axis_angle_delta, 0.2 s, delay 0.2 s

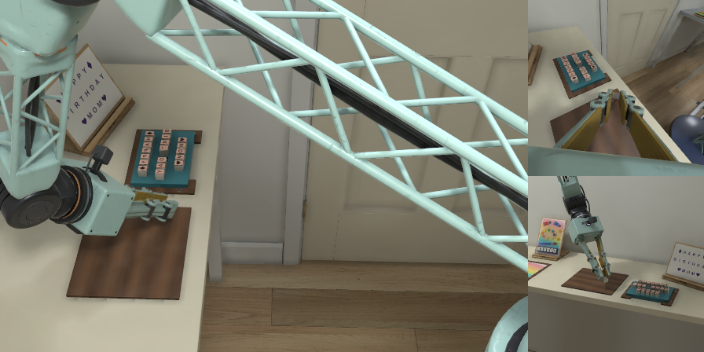R 605 -481 68, -46 -57 -68, -78 63 0, 17. Base. Camera 406 424 1035, 1 -71 -70, -100 -2 1

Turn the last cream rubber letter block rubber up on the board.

position: 2.9 -2.6 -0.2; rotation: 0.80 -0.58 0.16 18.4; gripper: 0.9
base: 0.0 0.0 0.0
